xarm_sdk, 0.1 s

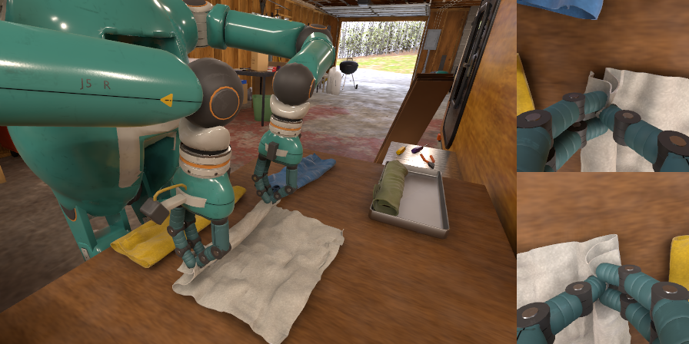R 390 -166 858, -14 -1 -99, -99 1 14, 0, tips 0 -6 145, 12 3 146, -12 3 146. L 381 66 848, -13 0 -99, 99 -1 -13, 0, tips 0 6 144, 12 -4 146, -12 -2 145. Base. Camera 624 -394 1138, -47 78 -41, 85 53 3
right.set_servo_cartesian([389.7, -165.9, 858.3, 172.1, -0.5, -90.7])
right.set_gripper_position(0)
right.move_thumb(0.0, -5.9, 145.4)
right.move_index(11.5, 2.7, 146.1)
right.move_middle(-11.5, 3.5, 146.0)
left.set_servo_cartesian([381.3, 66.2, 847.7, -172.6, 0.1, 89.5])
left.set_gripper_position(0)
left.move_thumb(0.0, 5.5, 144.2)
left.move_index(11.5, -4.1, 145.9)
left.move_middle(-11.5, -1.9, 145.0)
base.move(0.0, 0.0, 0.0)

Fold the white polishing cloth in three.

right.set_servo_cartesian([392.4, -166.1, 840.3, 170.6, -0.4, -90.6])
right.move_thumb(0.0, 23.0, 126.6)
right.move_index(11.5, -18.3, 133.2)
right.move_middle(-11.5, -17.8, 133.4)
left.set_servo_cartesian([383.0, 66.0, 835.7, -171.1, 0.0, 89.5])
left.move_thumb(0.0, -20.0, 128.2)
left.move_index(11.5, 17.0, 134.4)
left.move_middle(-11.5, 17.0, 134.3)
base.move(-0.2, 0.0, 0.0)
